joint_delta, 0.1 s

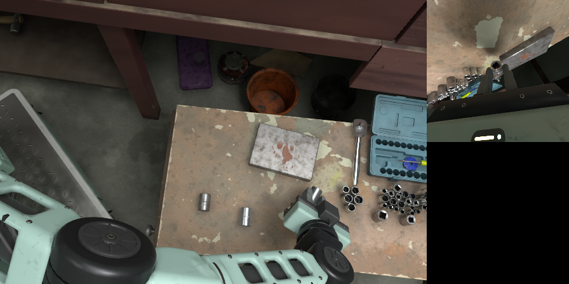R joints 69 74 29 64 18 48 -88, 710 -563 60, 54 36 -76, -34 92 20, 22. Torso joints 399. Camera 478 -520 845, 18 22 -96, 78 -63 1

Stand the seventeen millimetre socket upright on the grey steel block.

R484461466536577501710478
